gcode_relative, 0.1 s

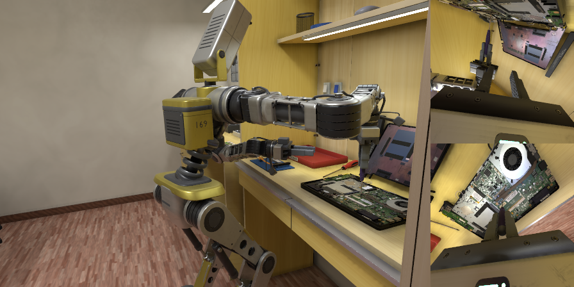R 280 -446 126, 0 0 -100, -78 -63 0, 13. L 260 -273 140, 46 -89 0, 89 46 0, 36. Base. Camera -572 -837 399, 58 78 -22, 80 -60 -5

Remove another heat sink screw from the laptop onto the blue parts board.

T1 G91 G1 X0.0 Y0.0 Z0.0 A-0.1 B-0.1 C12.7 S0.4
